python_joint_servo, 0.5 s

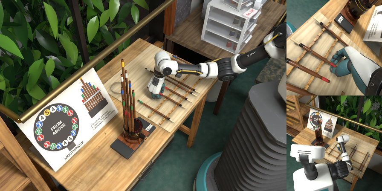R joints 23 24 81 32 -93 -43, 460 -385 28, -30 -26 -92, 69 60 -40, 13, tips 15 32 124, 24 61 125, 6 61 125, -10 40 66, -21 39 59. Torso joints 360. Base. Camera 737 535 1136, -13 -64 -76, -98 19 0
arm.servo_j([0.400, 0.411, 1.416, 0.556, -1.624, -0.756])
arm.gripper.move(0.013)
arm.move_thumb(0.015, 0.032, 0.124)
arm.move_index(0.024, 0.061, 0.125)
arm.move_middle(0.006, 0.061, 0.125)
arm.move_ring(-0.010, 0.040, 0.066)
arm.move_little(-0.021, 0.039, 0.059)
torso.move(0.360)
base.move(0.000, 0.000, 0.000)

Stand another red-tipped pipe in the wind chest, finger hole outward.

arm.gripper.move(0.004)
arm.move_thumb(0.015, 0.038, 0.124)
arm.move_index(0.024, 0.055, 0.125)
arm.move_middle(0.006, 0.056, 0.125)
arm.move_ring(-0.010, 0.040, 0.065)
